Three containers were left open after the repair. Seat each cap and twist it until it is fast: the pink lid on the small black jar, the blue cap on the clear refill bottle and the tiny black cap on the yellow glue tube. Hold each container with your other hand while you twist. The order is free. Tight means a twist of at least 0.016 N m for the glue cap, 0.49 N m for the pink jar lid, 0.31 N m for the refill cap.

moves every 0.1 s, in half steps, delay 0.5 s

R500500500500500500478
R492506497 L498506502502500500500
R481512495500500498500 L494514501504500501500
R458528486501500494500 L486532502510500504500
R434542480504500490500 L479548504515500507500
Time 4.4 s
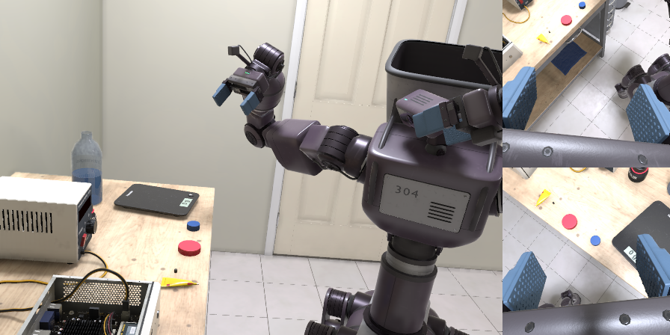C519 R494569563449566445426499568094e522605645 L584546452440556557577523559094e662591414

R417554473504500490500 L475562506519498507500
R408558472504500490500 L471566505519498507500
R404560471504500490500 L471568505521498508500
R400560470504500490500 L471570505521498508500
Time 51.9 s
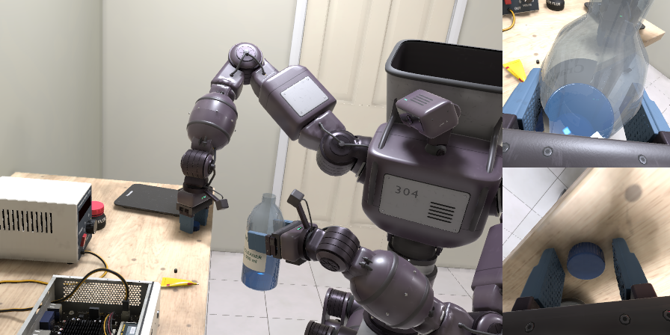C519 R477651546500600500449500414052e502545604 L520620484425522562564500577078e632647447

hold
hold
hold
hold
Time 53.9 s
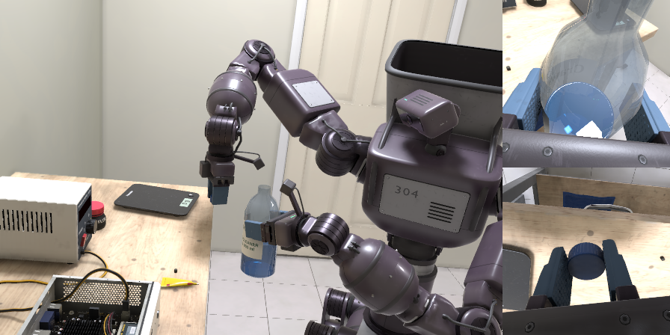C519 R493621532501600499537498407034e509543611 L518621499427526563566500575078e627647451

R554426422496420499500
R547438427496412499500
R540456436494410501500
R528482454494422501500
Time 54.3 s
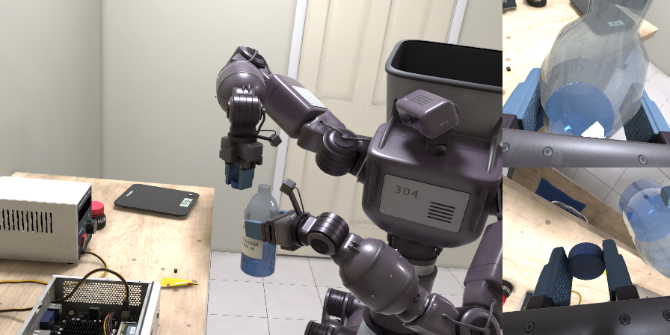C519 R506605519502600498575497434034e502548607 L518621499427526563566500575078e627647451

R519502471496440501500
R509512485498466500500
R503514494500486500500
R500510500500496500500
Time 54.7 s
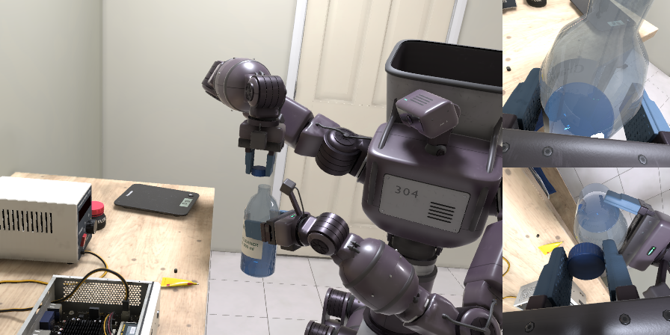C519 R516591504503600497599496485034e488557589 L518621499427526563566500575078e627647451

hold
R500500500
hold
hold
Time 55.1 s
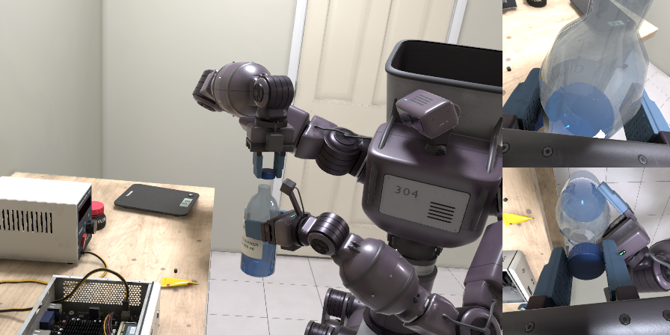C519 R519591499504600496598497521034e482562578 L518621499427526563566500575078e627647451

hold
hold
L502496500
hold
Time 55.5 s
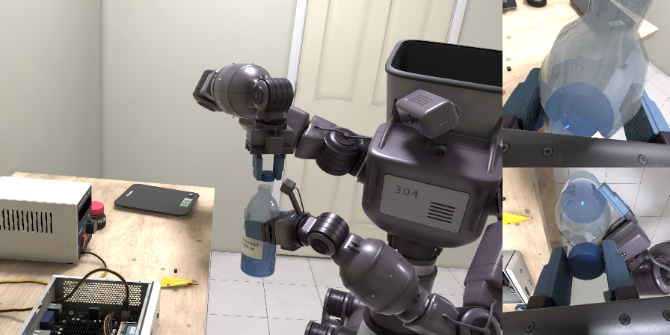C519 R519592499504600496597497522034e482562578 L518621499427526563566500575078e627647451

hold
hold
R500504502
R499510504
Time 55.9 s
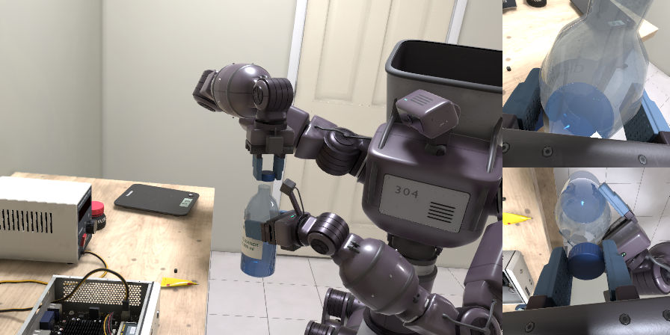C519 R519592499504600496597497522034e482562578 L518621499427526563566500575078e627647451

R497518506
R497524506500500498500
R497524504
R500522500
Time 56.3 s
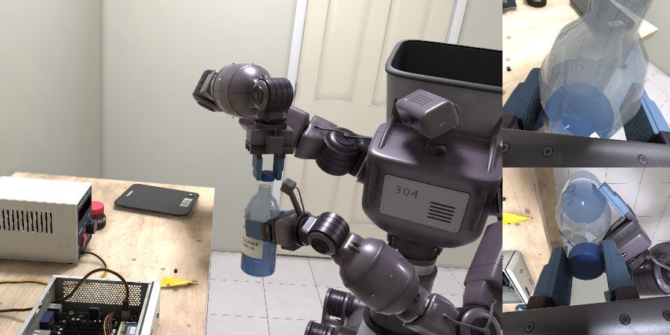C519 R519592499504600496597497522034e482562578 L518621499427526563566500575078e627647451

R502516500
R502510500
R502504500
L500496500500500500500
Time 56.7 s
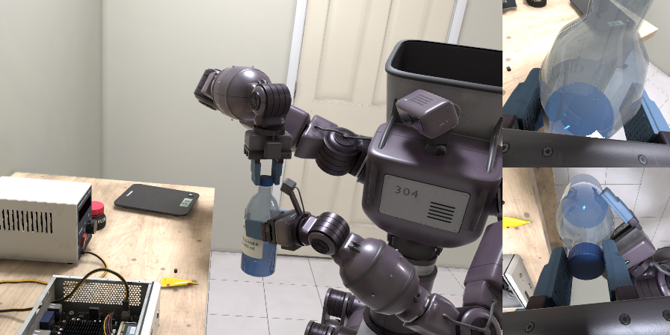C519 R518596500505600496597496522034e483562580 L518621499427526563566500575078e627647451

hold
hold
R502502500502526498500
R502502500505556497500
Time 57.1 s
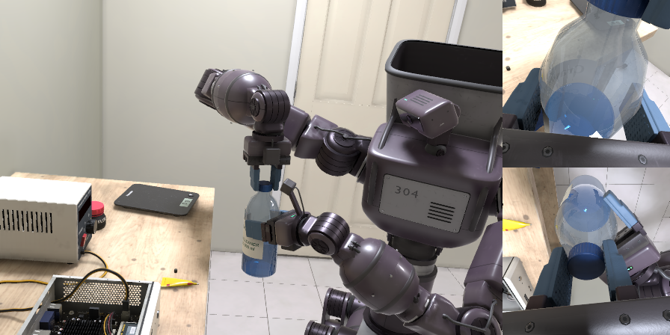C519 R518598500504600496598497522034e483562581 L519621499427526564566500575078e627647451

R502502500505588497500
R502502500505608495500
R502502500507618495500 L500496500
R502504500507620495500
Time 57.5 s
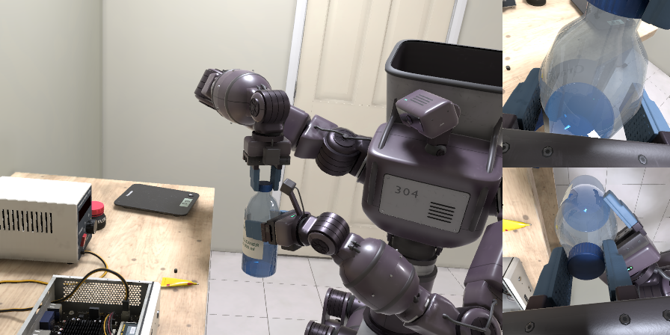C519 R518599500504600496598497521034e483562581 L519621499427526564566500575078e627647451

R502504500507620495500
R502504500507620495500
R502502502507620497500
R500502500507620497500
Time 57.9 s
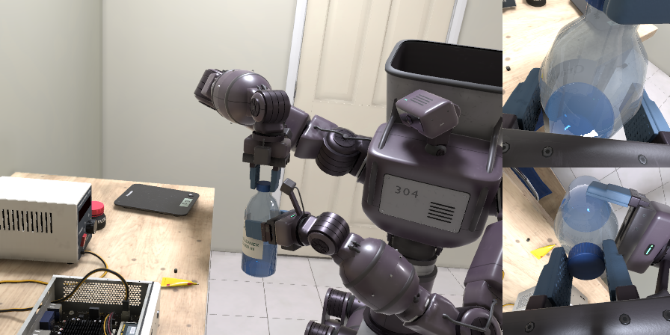C519 R518599500504600496592495460034e483562581 L519621499427526564566500575078e627647451

R500502502507620495500
R502502502507620495500
R502502502507620495500
R502502502507620495500e502496500
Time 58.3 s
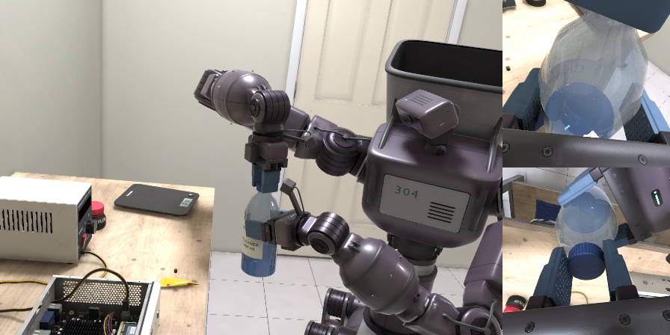C519 R519599500504600497534496406034e483562580 L518621499427526564566500575078e627647451

R502504502507620495500
R502502502507620495500
R502502502509620495500
R502502500509620495500
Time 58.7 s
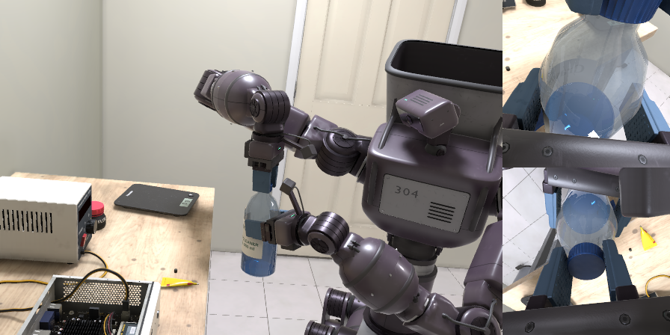C519 R519599500504600497454499411034e483562580 L518621500427526564566500575078e627647451

R502502500507620493500
R502502502507620493500
R502502502507620493500
R502502502507620493500
